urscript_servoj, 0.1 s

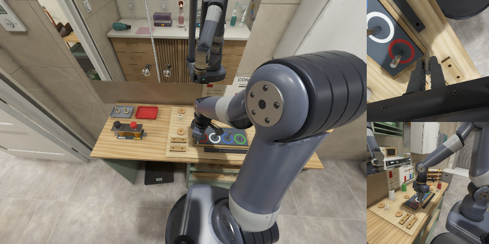R joints -29 25 108 1 47 -52, 368 173 125, -1 1 -100, -98 17 1, 11. Torso joints 481. Base. Camera 13 171 718, 58 14 -80, 23 -97 0
servoj([-0.5035, 0.4354, 1.8802, 0.0173, 0.8283, -0.9050])
rq_move(230)
set_torso([0.481])
set_base([0.000, 0.000, 0.0000])

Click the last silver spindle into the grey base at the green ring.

servoj([-0.3568, 0.4389, 1.8874, 0.0074, 0.8174, -1.0454])
rq_move(255)
set_base([0.000, 0.000, 0.0003])
